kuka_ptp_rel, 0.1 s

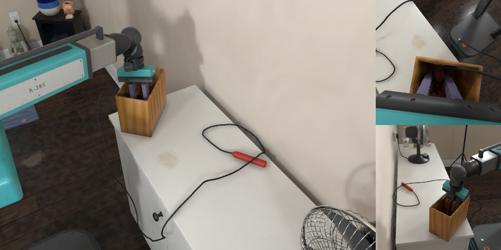R joints -22 84 87 -14 -93 -23, 592 152 98, -6 -29 -96, -72 68 -16, 34. Torso joints 702. Camera 249 -739 921, 38 62 -69, 86 -51 1

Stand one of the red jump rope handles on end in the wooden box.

GRIP(38.6)
